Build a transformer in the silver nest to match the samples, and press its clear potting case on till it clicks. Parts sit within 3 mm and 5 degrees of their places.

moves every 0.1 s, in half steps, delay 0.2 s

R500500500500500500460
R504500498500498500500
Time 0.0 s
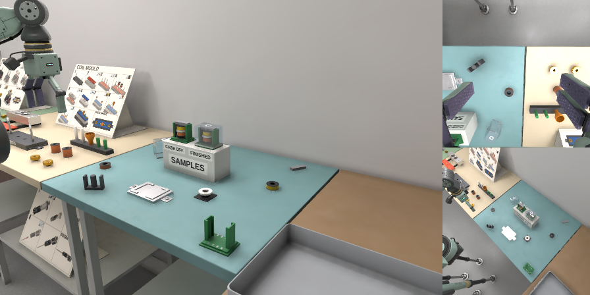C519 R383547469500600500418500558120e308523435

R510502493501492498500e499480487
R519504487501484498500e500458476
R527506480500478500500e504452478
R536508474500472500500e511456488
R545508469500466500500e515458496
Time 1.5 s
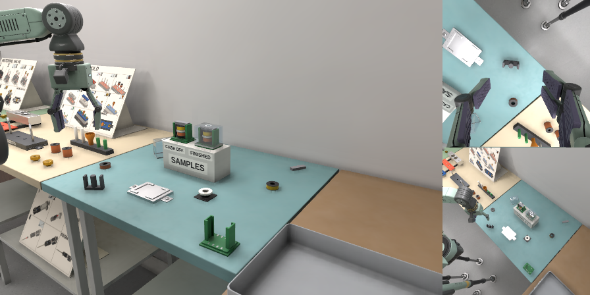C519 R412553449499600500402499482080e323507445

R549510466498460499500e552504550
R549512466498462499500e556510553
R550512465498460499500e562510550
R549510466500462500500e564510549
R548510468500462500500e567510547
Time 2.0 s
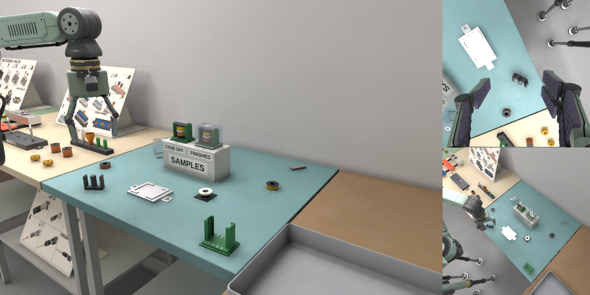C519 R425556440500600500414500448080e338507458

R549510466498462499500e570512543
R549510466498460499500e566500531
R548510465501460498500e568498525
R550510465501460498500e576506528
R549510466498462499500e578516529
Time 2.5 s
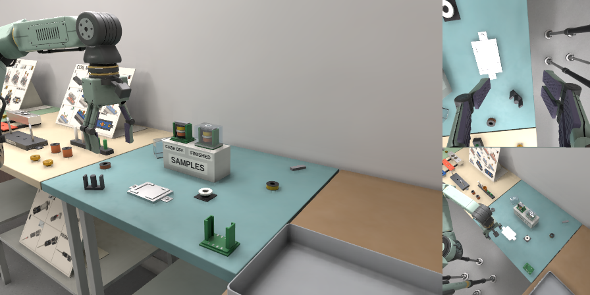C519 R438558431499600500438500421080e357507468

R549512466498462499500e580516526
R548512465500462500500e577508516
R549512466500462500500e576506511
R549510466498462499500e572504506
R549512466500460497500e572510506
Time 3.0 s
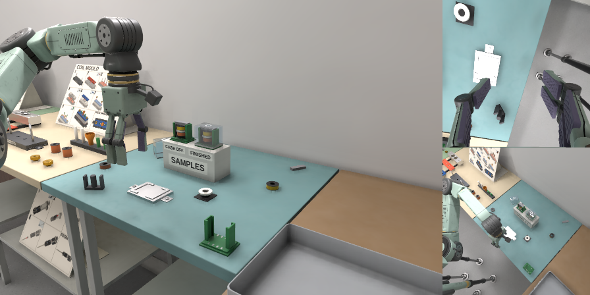C519 R451561422499600500469500405080e378510473

R549512466501460498500e573508501
R549512464500462500500e577514499
R549510466500462500500e569504493
R549512466498462499500e566506491
R549512466500460497500e567512489
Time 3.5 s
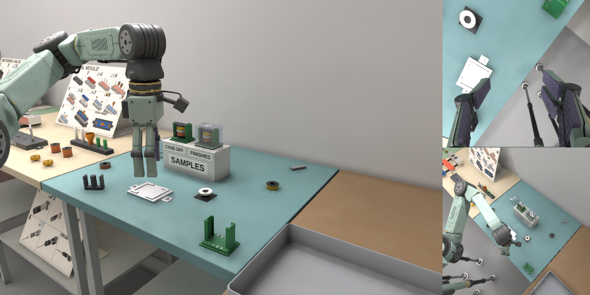C519 R464564413499600500504500400080e397511473

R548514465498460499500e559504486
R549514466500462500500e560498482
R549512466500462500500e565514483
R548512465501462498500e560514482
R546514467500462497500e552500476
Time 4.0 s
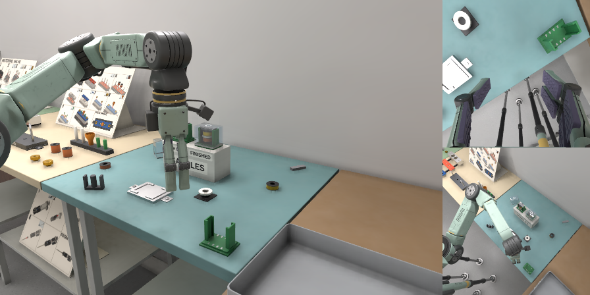C519 R477568404499600500539500408080e415513469

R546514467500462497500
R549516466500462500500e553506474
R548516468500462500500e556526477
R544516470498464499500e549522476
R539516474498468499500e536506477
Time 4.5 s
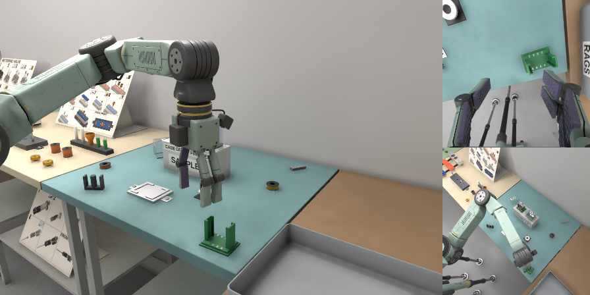C519 R490572396499600500569501428080e430515462

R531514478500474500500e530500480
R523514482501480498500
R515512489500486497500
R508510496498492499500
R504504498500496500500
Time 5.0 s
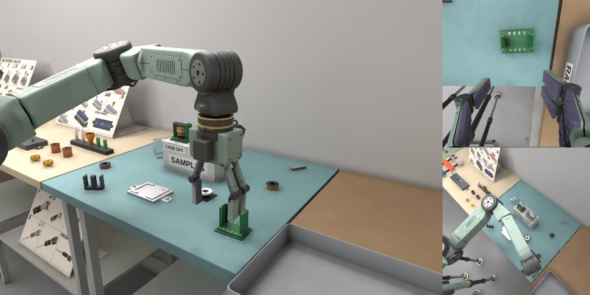C519 R498576390500600500583500445080e437516457

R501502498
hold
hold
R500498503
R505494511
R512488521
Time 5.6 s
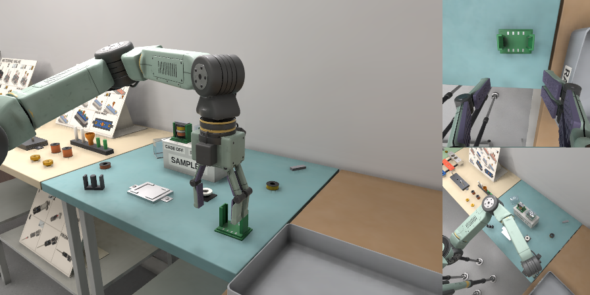C519 R498577390500600500584500446080e438516457

R522486538
R530486551
R528496550
R521510535
R513516519
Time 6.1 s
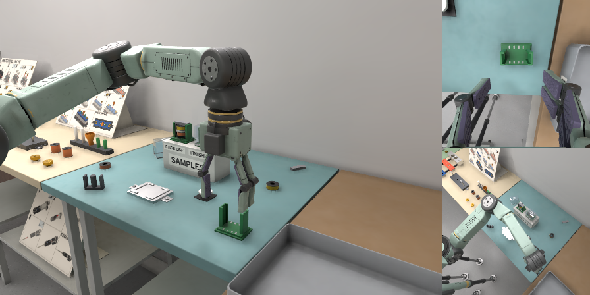C519 R503573399500600500584500446080e435516459

R506514509
R500508503
hold
hold
hold
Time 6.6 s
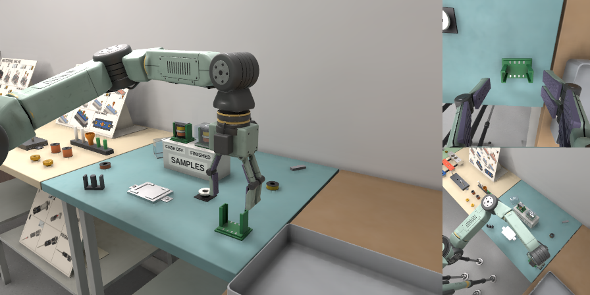C519 R505576403500600500584500446080e435518460

R502510501
R503524500
R503534500
R501536498
R500532500
R500526500
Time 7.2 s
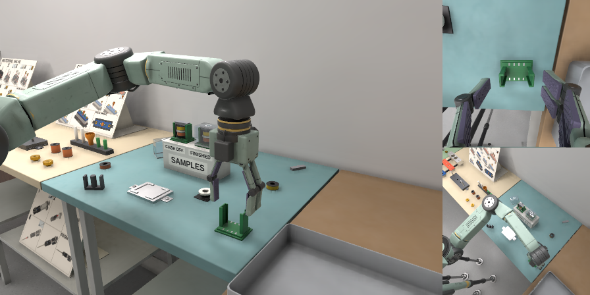C519 R506582403500600500584500446080e436521460

R500518500
R500512500
hold
hold
R500500500
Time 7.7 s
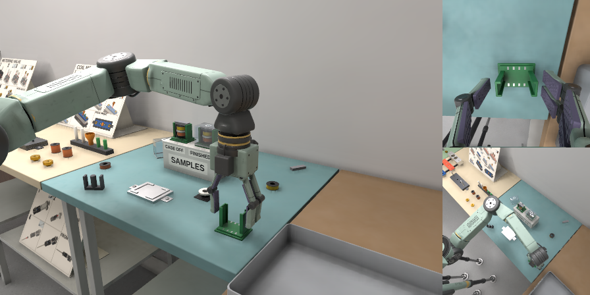C519 R506587403500600500584500446080e436523460

hold
R500500500500500500460
R500500500500500500460
R500500500500500500460
R500500500500500500460
R500500500500500500460
R500500500500500500460
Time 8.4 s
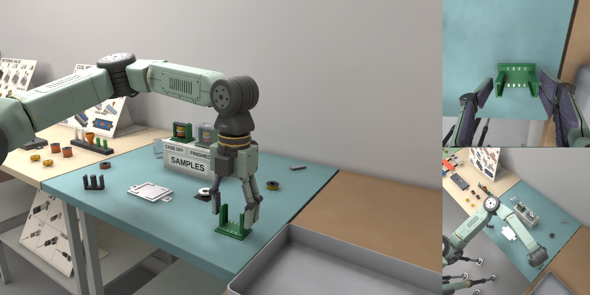C519 R506587403500600500584500446064e436523461

R500500500500500500490
R500500500500500500490
R500500500500500500490
hold
hold
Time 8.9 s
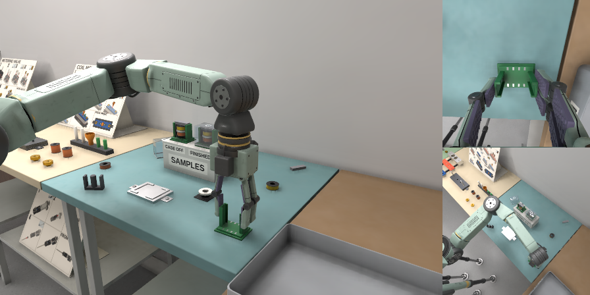C519 R506587403500600500584500446057e436523461

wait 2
R500488500
R496476502
R481468516
R461468533
R437470553500502500500e427492543
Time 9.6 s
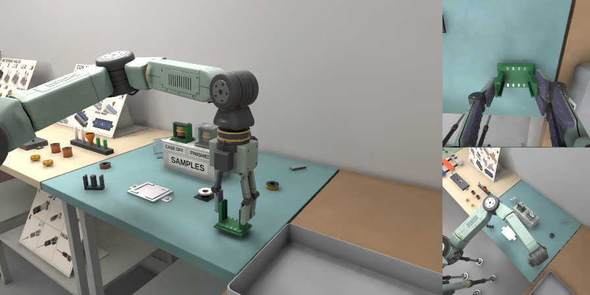C519 R504583404500600500584500446057e434521461

R420478566
R414486571499502502500
R410488573499502502500
R411494571
R411498574500504503500
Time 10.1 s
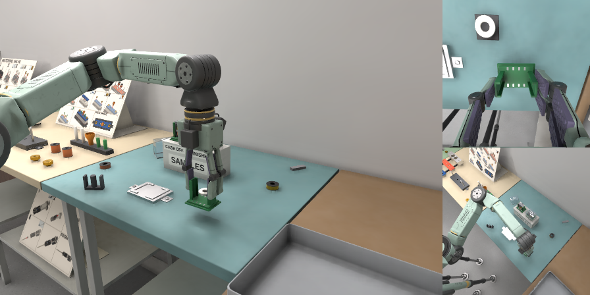C519 R484577420501600499583499445057e410519473

R411500574e386518524
R413502572
R420506566502502501500
R430510555
R447514543
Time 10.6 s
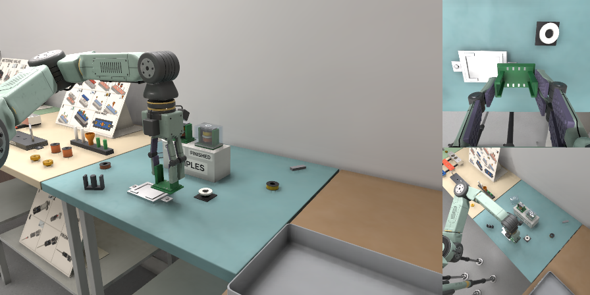C519 R462578439500600500582499443057e380523478

R461516533499502502500
R477514521
R487512511
R496508502
hold
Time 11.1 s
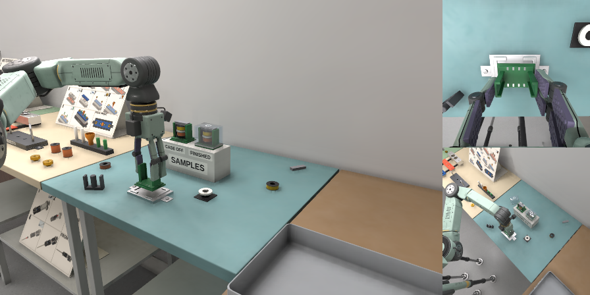C519 R452581446500600499581500442057e368527477

R500500500
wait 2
R502504501
R502506501
R502508501
R500510500
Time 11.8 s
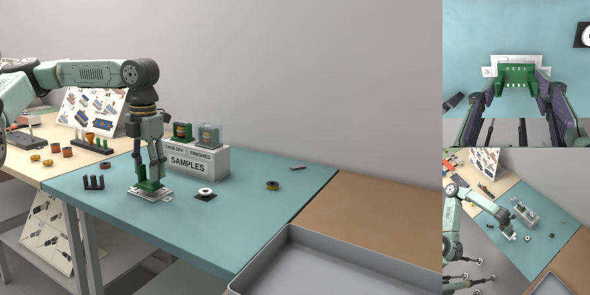C519 R452582446500600499581500442057e367527477

R500510500
R500508500
R500506500
R500504500
hold
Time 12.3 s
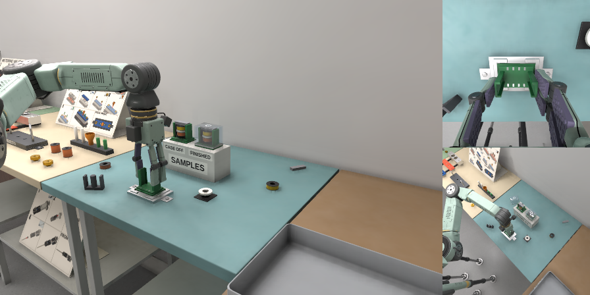C519 R452585447500600499581500442057e368528478

hold
R500500500500500500515
R500500500500500500511
hold
hold
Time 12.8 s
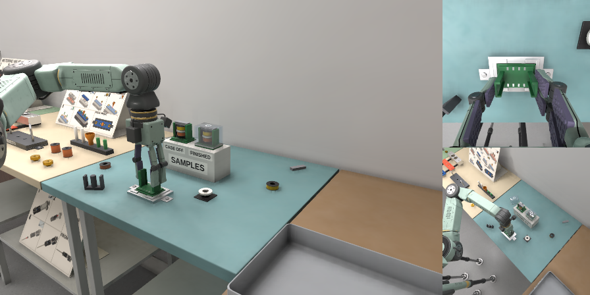C519 R452585446500600499581500442061e368528478

hold
hold
R500492500
R500480500
R500466500
R497458500e497488498
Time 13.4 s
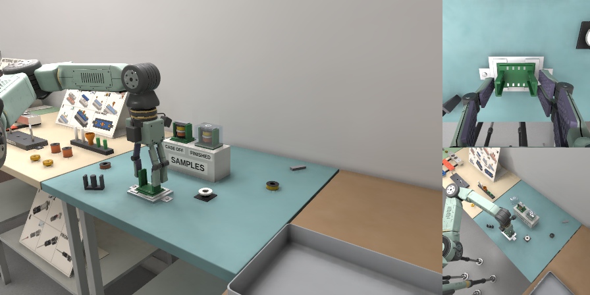C519 R452583447500600500581500442068e368527477

R482460504501512498500
R464468506500524500500
R447478508500532500500
R437486509502534501500
R433494511502534501500e427496474
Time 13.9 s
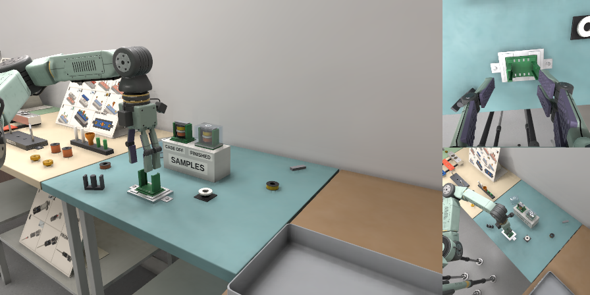C519 R446574448500600500572500431068e360527476

R433498511499536502500e424494469
R433502511499536502500e423502466
R432506512500536500500e419500458
R432508512500534500500e423506456
R433510511502534501500e431520459
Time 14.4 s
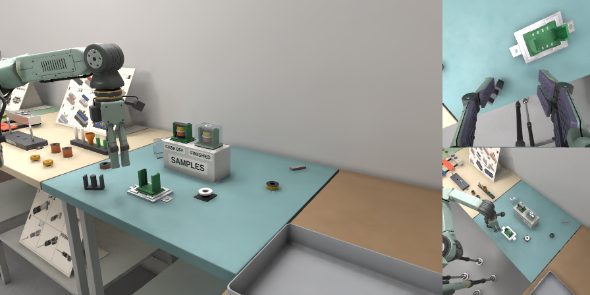C519 R428574450501600500546500411068e340527467

R441514509500532503500e438520462
R451518509499528502500e448506460
R464518506499522502500e459504468
R475518504500516500500
R487514501500510500500
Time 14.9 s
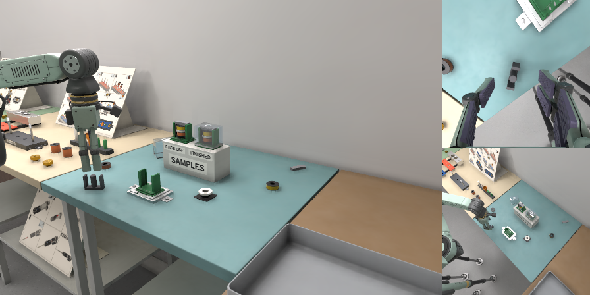C519 R413578453500600500521500402068e324531457

R494512501502506501500
hold
hold
hold
R500508500500500500460
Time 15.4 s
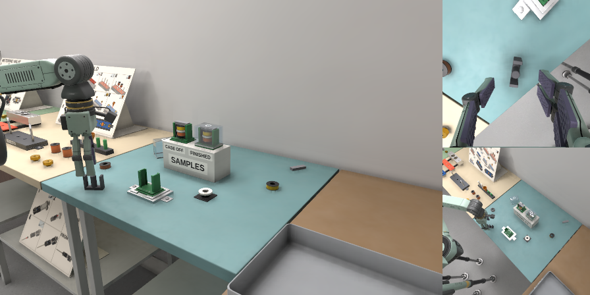C519 R412580453500600500515500401068e322533455

R499516502500500500460
R499522502500500500460
R500522500498500499460
R500522500500500500464
R500520500
R500518500500496500500
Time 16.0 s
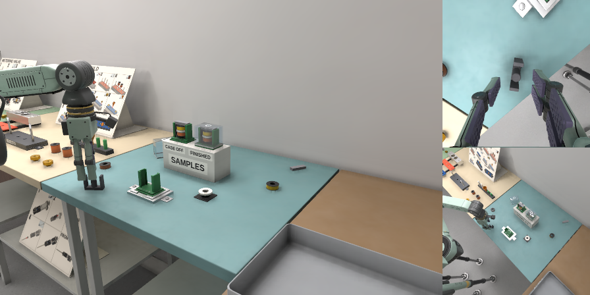C519 R412585453500600500515500401041e322536455

R500516500500492500500
R500512500500488500500
R500508500500484500500
R500504500500488500500
hold
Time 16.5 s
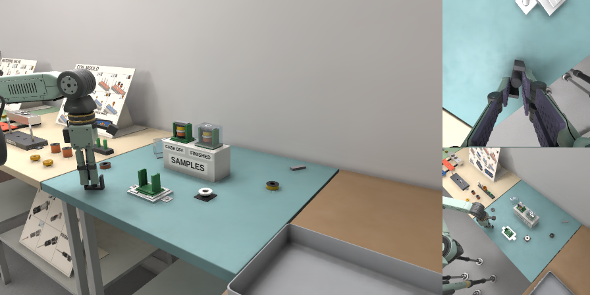C519 R412589453500600500522500402018e322537455

hold
R500500500500500500481
hold
hold
hold
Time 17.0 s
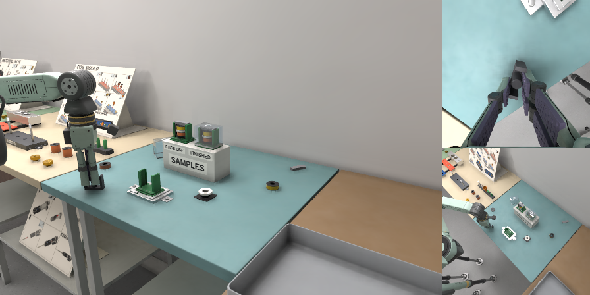C519 R412589453500600500525500403015e322536455

hold
hold
hold
hold
R500488500
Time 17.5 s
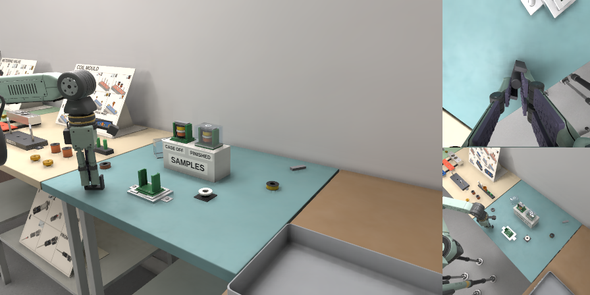C519 R412589453500600500525500403014e322536455

R500474500500502500500
R506456499500508500500
R514444498500518500500
R534436495500526500500
R553434492500530500500
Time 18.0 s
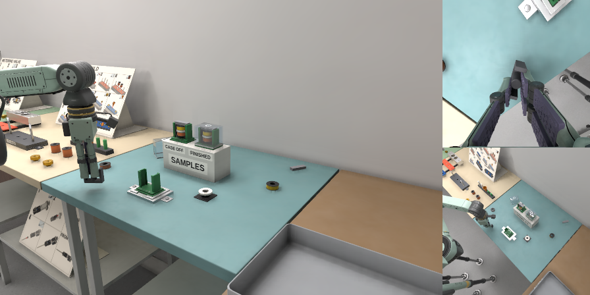C519 R413581453500600500519500402014e323532456

R573442489499532502500
R584458487498532499500
R592474485498534499500
R595488485500534500500
R587500486501530498500
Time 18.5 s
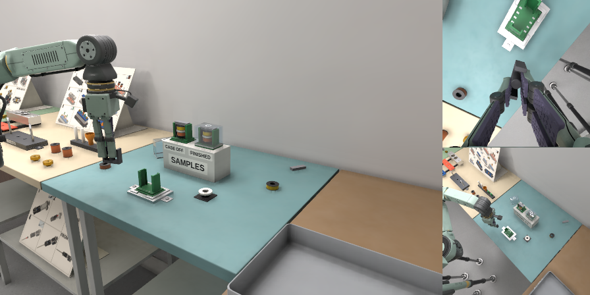C519 R432568450500600499490499400014e345523469

R575506488501524498500
R557514492500520497500
R539518494500516497500
R521518498501510498500
R508512499500506500500
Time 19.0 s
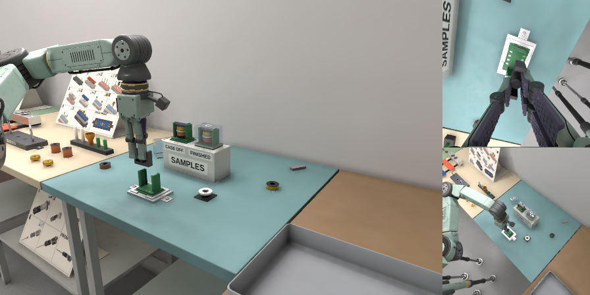C519 R450570447500600500469499405014e365522476

R503506500
hold
R500500500
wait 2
R500502500
R498506499501498498500
R498508499
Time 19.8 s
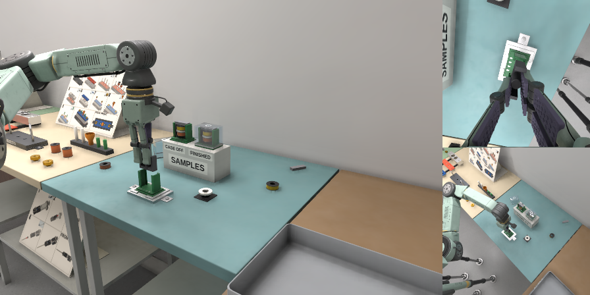C519 R451572447500600500466499406014e366523476

R500508500
R500506500
R500508500
R500508500
R500510500
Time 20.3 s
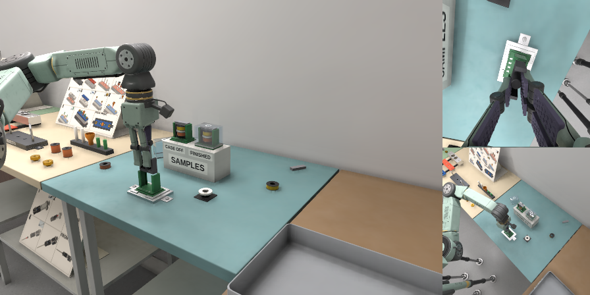C519 R451574447500600500467500406014e366524476

R500512500
R500512500
R500510500
R500510500
R500512500
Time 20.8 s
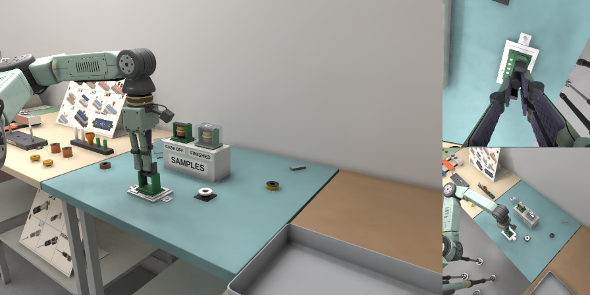C519 R451577447500600500467500405014e366525477

R500512500
R500510500
R500510500
R500512500
R500512500
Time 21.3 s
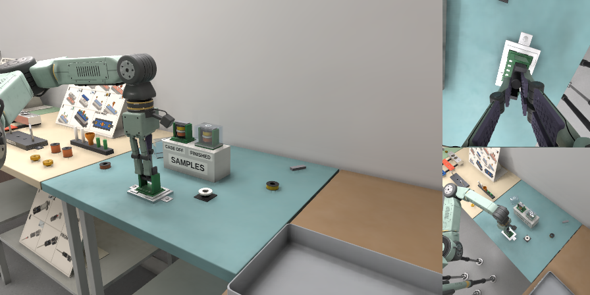C519 R451580447500600500467500406014e365527477

R500510500
R500510500
R500512500
R500512500
R500510500
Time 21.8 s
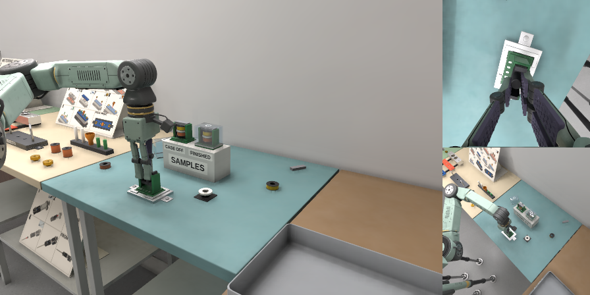C519 R451583447500600500467500406014e365528477

R500506500
R500504500
hold
hold
R500500500500500500522
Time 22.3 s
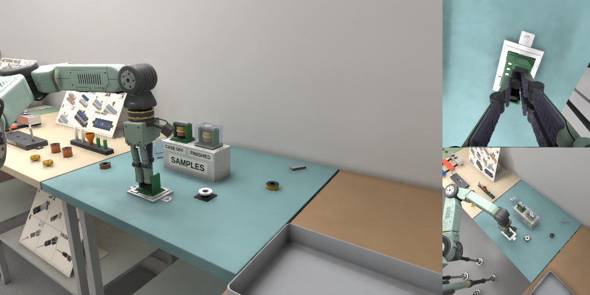C519 R451585447500600500467500406014e365529477

hold
hold
hold
hold
hold
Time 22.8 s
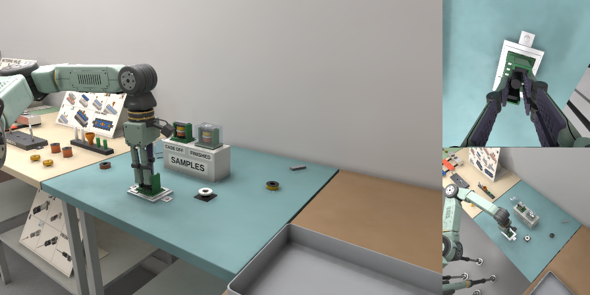C519 R451585447500600500467500406029e365529477

hold
hold
R500490500500500500520
R500478500e503496500
R500464500
R496456502
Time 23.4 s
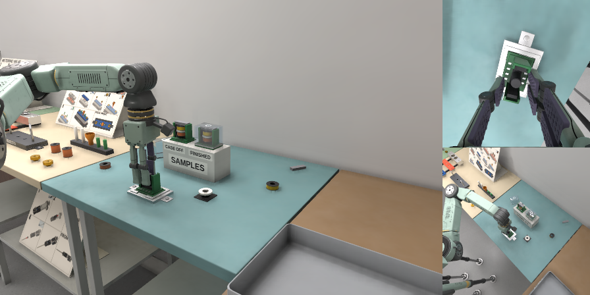C519 R451583447500600500467500406042e365528477

R480454520500504500500
R461460541500508500500
R442478559499512502500
R433494572499512502500e414494469
R429506577502512501500e413494464
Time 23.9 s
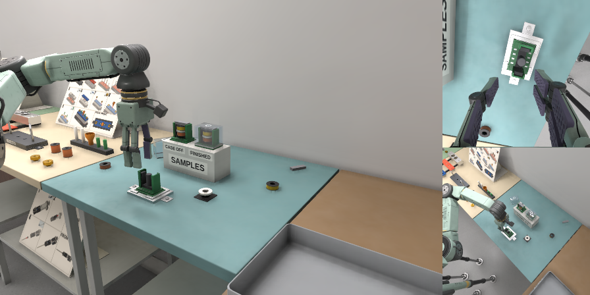C519 R444573454500600500462500407056e356527475

R429510574502512501500e423510466
R429516574502512501500
R430520573502512501500e434512465
R431524571500512500500e438496460
R431526571502512501500e447502464
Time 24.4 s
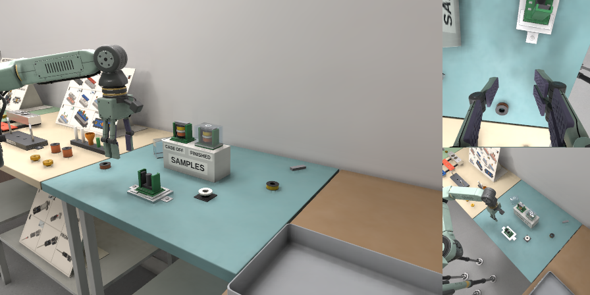C519 R425576474500600500452500412056e336530465

R439528564502512501500
R448528554502510501500
R462526542502508501500
R473524530502506501500
R484520518
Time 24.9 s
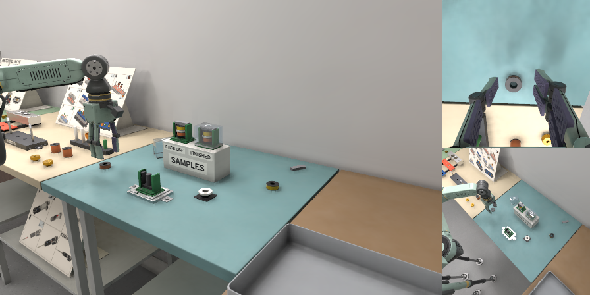C519 R410583489500600500444500417056e326533458

R492514507500502500500
R499508502
R500502500
R500500500
hold
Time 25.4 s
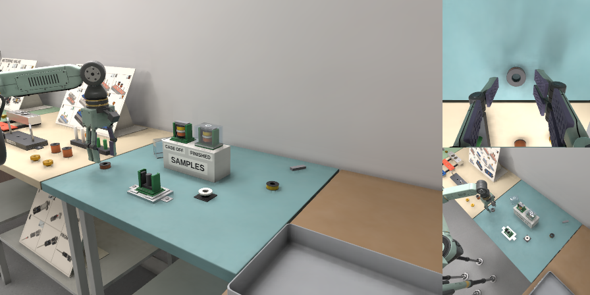C519 R408586492500600500442500418056e324535458

R500502500
R500508500
R500514500
R500518500
R498520499
R498520499
R500516500
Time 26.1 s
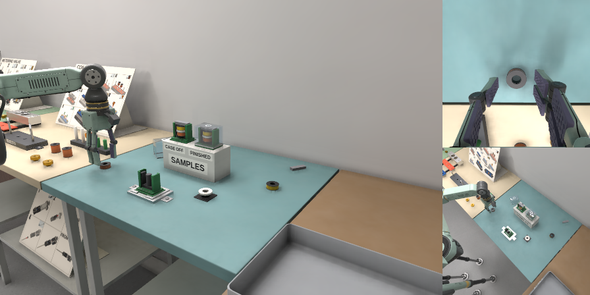C519 R408590492500600500442500418056e324537458

R502512501
hold
R500504500
hold
hold
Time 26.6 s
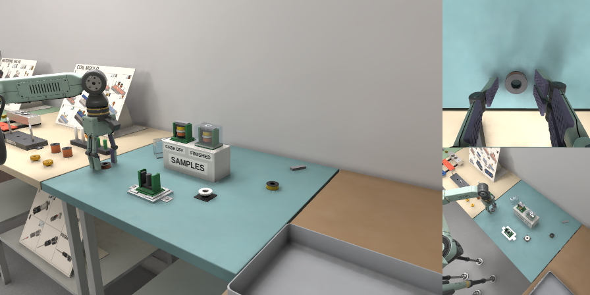C519 R408593492500600500442500418056e324538458

hold
R500500500500500500460
R500500500500500500460
R500500500500500500460
R500500500500500500460
R500500500500500500460
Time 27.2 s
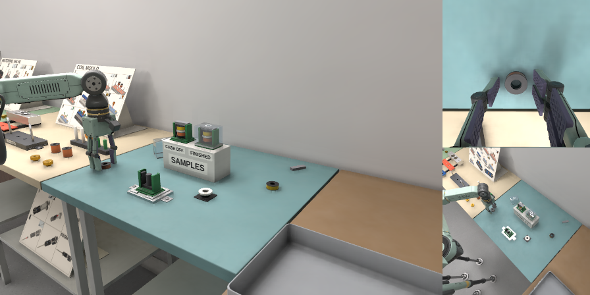C519 R407593492500600500442500418045e324538458

R500500500500500500463
hold
hold
hold
hold
